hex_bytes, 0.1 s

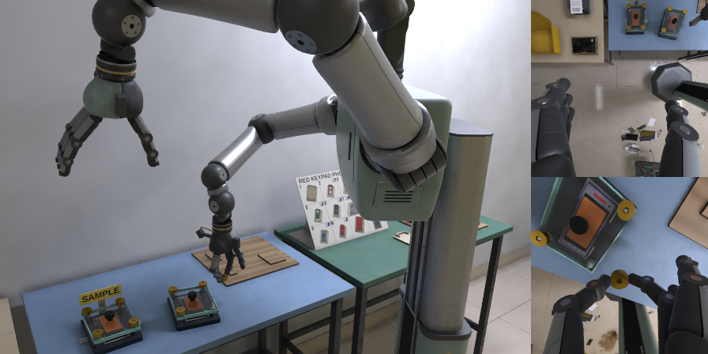R -119 689 1236, 0 100 1, 46 -1 89, 21, tips 0 -21 145, 23 82 144, 0 19 146, -23 79 145. L -264 201 751, -20 97 16, 86 9 50, 126, tips 0 76 145, 23 -74 147, 0 -74 147, -23 -74 147. Base. Camera 1588, 0 29 96, 100 -1 0

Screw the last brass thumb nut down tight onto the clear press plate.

7DD7298408027FF6FBF288008008008008008008008008008008008007FC7FD801800800800000800800800800800800800800800800800800800800800
